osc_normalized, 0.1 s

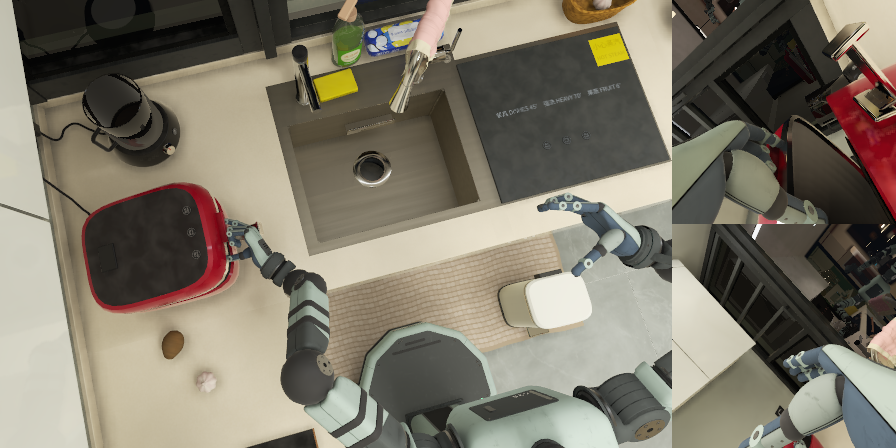R 414 -47 647, -10 99 13, 99 9 7, 81, tips 13 -10 103, 18 89 104, 3 90 105, -11 90 102. L 615 493 227, 29 94 -19, -92 22 -33, 53, tips 13 5 104, 14 -84 105, 5 -37 62, -9 -34 55. Camera 402 315 1340, 16 -7 -98, -26 -97 3

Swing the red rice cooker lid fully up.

[0.000, -0.004, 0.000, 0.000, 0.000, 0.000, -1.00, 0.000, 0.000, 0.000, 0.000, 0.000, 0.000, 0.000, 0.000, 0.000, 0.000, 0.000, 0.000, -0.003, 0.042, 0.110, 0.016, -0.004, -0.068, -0.33, 0.000, 0.000, 0.000, 0.000, 0.000, 0.000, 0.000, 0.000, 0.000, 0.000, 0.000, 0.000]
